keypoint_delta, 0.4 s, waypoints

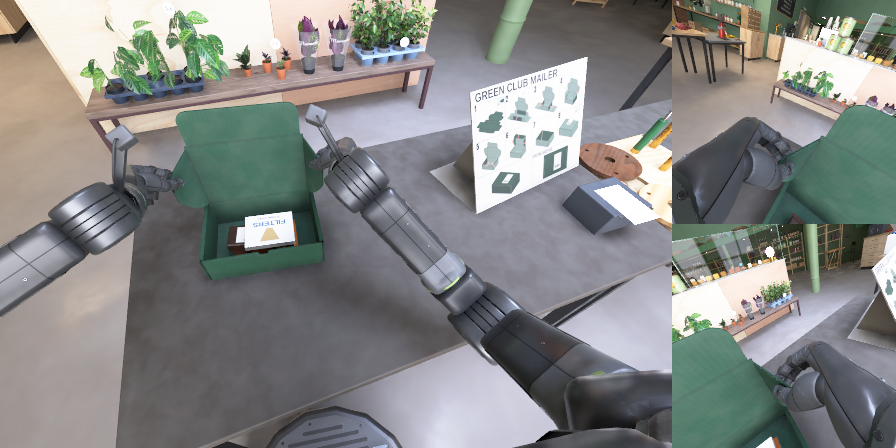R -35 401 496, -62 64 46, 59 0 81, 0, tips 16 39 124, 24 54 125, 6 52 124, -10 41 57, -22 41 52. L -309 402 437, 37 64 67, 87 1 -49, 0, tips 15 -39 123, 23 -53 125, 5 -52 124, -10 -41 58, -21 -39 53. Base. Head -10 48. Camera 596, 1 77 64, 100 -1 0

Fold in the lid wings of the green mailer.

R468525451511482538517482533t500514494i498491497m499494497r500501499l500501499 L550525469475481531472481524t501487495i499507497m500504499r500499498l500499499 B500500500
